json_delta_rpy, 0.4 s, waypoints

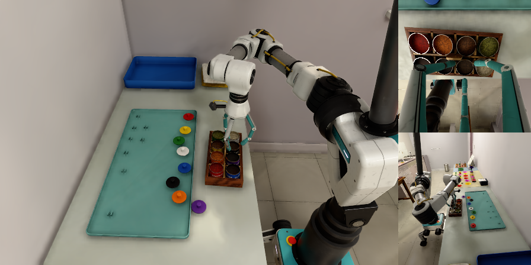R 374 -217 71, -1 -2 -100, -51 -86 2, 54, tips 0 -33 200, 29 17 199, -29 17 199. Base. Camera 482 488 753, 2 -74 -67, -100 -3 0

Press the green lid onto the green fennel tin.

{"arm": {"position": {"x": 47.6, "y": -13.6, "z": 28.0}, "rotation": {"roll": 0.5, "pitch": -0.1, "yaw": -0.5}, "grip": 0.18, "thumb": {"thumb_x": 0.0, "thumb_y": 14.3, "thumb_z": -2.0}, "index": {"index_x": -13.0, "index_y": -7.8, "index_z": -2.0}, "middle": {"middle_x": 13.0, "middle_y": -7.8, "middle_z": -2.0}}, "base": {"forward": 0.0, "left": -0.1, "turn_left": 0.0}}
